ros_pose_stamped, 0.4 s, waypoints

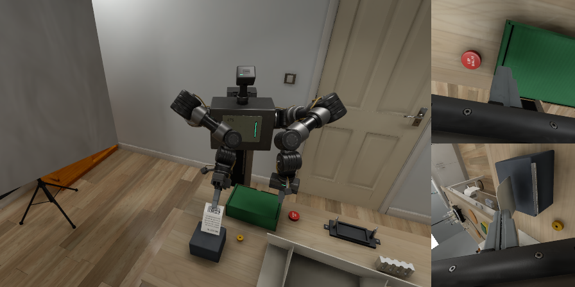R 627 -116 168, 77 -17 -62, -60 14 -79, 0. L 552 161 136, 0 0 -100, -32 -95 0, 0. Base. Camera 1245 -62 871, -83 -6 -55, -7 100 -1
right_pose: {position: {x: 0.6267, y: -0.1159, z: 0.1682}, orientation: {x: -0.560, y: 0.703, z: -0.342, w: 0.274}}
right_gripper: {position: 0.0001}
left_pose: {position: {x: 0.5515, y: 0.1606, z: 0.1355}, orientation: {x: 0.987, y: -0.160, z: -0.001, w: 0.001}}
left_gripper: {position: 0.0000}
base: {forward: 0.0000, left: 0.0000, turn_left: 0.000}

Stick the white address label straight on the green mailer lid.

right_pose: {position: {x: 0.5941, y: -0.0781, z: 0.1882}, orientation: {x: -0.678, y: 0.590, z: -0.286, w: 0.331}}
right_gripper: {position: 0.0000}
left_pose: {position: {x: 0.5510, y: 0.1600, z: 0.1362}, orientation: {x: 0.986, y: -0.166, z: -0.001, w: 0.001}}
base: {forward: -0.0001, left: 0.0000, turn_left: 0.000}
